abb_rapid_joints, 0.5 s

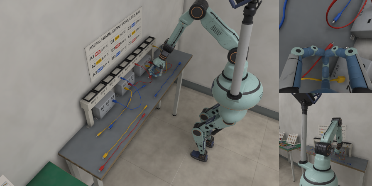R joints -6 39 112 -93 -24 104, 502 164 35, 27 45 -85, 96 -6 27, 1, tips 0 -10 132, 5 2 130, -8 5 133. Torso joints 278. Base. Camera -125 1416 1178, 37 -62 -69, -86 -51 0
MoveAbsJ [-6.2,38.7,111.9,-93.0,-24.1,103.5], vmax, fine, tool0;
g_MoveTo 0.6;
Set_thumb [0.0,-9.9,132.5];
Set_index [5.0,2.5,130.0];
Set_middle [-7.8,5.2,132.9];
Set_torso [278.4];
Set_base [0.0,0.0,0.0];

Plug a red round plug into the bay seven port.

MoveAbsJ [-6.6,30.8,132.2,-43.4,-38.6,69.1], vmax, fine, tool0;
g_MoveTo 0.5;
Set_thumb [0.0,2.4,123.7];
Set_index [-6.9,-4.4,120.2];
Set_middle [9.4,-4.7,118.2];
